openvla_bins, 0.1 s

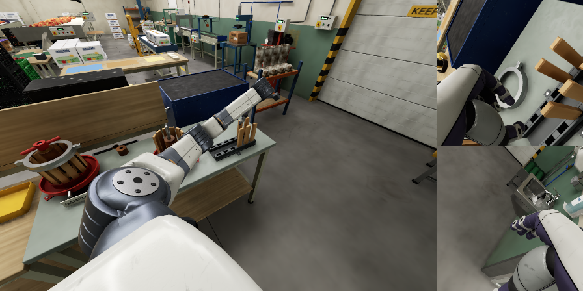R 612 156 -22, 0 74 68, 76 -44 48, 96, tips 15 -12 123, 21 106 124, 4 106 125, -13 107 122, -28 104 102. L 104 -132 784, -22 77 60, 32 64 -70, 15, tips 15 -26 124, 15 -68 125, 7 -44 74, -10 -40 66, -22 -39 59. Head 50 43. Camera 649, 0 -74 -68

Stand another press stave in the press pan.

128 128 128 128 128 128 255 128 128 128 128 128 128 128 128 128 128 128 128 128 128 128 133 132 134 128 119 119 37 128 128 128 128 128 128 128 128 128 128 128 128 128 128 128 128 128
